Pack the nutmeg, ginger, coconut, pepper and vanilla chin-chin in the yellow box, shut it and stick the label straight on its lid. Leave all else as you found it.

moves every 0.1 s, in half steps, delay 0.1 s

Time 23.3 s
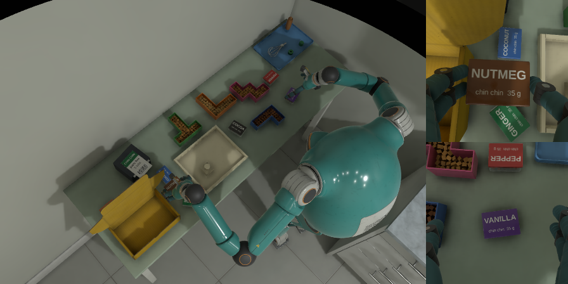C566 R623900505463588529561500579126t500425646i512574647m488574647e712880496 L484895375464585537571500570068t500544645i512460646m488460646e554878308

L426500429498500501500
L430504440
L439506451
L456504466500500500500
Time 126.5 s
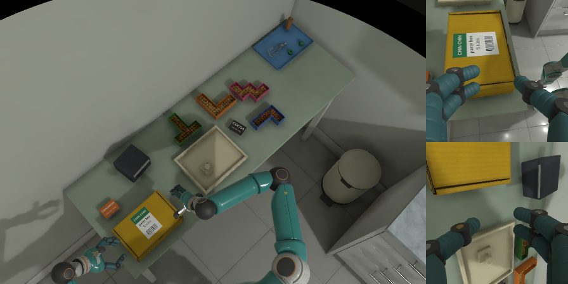C566 R492882361460582540442443558040t500471646i512528647m488528647e583843369 L438881309561567542557500418040t500529646i512472647m488472647e432874224

hold
hold
hold
hold
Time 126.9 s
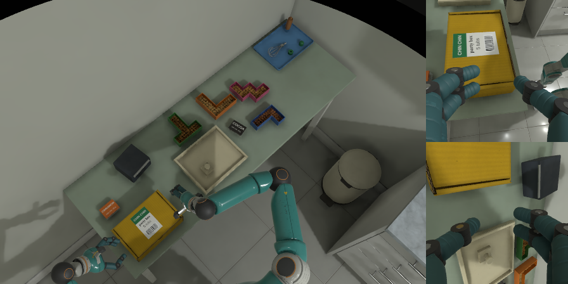C566 R492882361460582540442443558040t500471646i512528647m488528647e583843369 L438881309561567542557500418040t500529646i512472647m488472647e432874224

done
